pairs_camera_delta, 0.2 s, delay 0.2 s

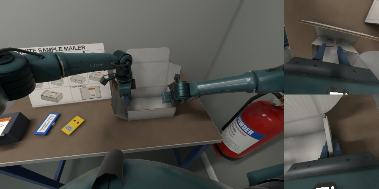R 149 29 656, -1 20 98, 99 -13 4, 12. L -73 28 582, 1 75 66, -9 -66 74, 39. Base. Head -11 45. Camera 1307, 0 -72 -70

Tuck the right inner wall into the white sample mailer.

R: position x=+2 y=+13 z=+20 rotation rx=+0.0 ry=+2.6 rz=-1.3 grip=+10 | L: position x=-1 y=+7 z=+7 rotation rx=-0.7 ry=+0.0 rz=+0.3 grip=+1 | base forward=+0 left=+0 turn_left=+0.0
